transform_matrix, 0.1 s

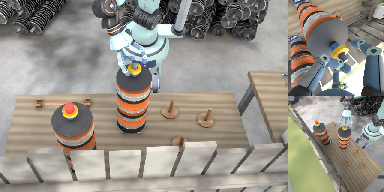R 428 -108 456, 43 40 -81, 61 53 59, 72, tips 0 28 102, 45 26 147, -45 26 147. Base. Camera 1224 -177 1335, -59 10 -80, 7 99 7
matrix: -0.665 0.610 0.431 0.428 0.747 0.528 0.405 -0.108 0.019 0.591 -0.806 0.456; gripper: 0.072; thumb: 0.000 0.028 0.102; index: 0.045 0.026 0.147; middle: -0.045 0.026 0.147
base: 0.000 0.000 0.000

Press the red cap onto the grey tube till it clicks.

matrix: -0.665 0.610 0.431 0.416 0.747 0.528 0.405 -0.120 0.019 0.591 -0.806 0.462; index: 0.046 0.026 0.147; middle: -0.046 0.026 0.147
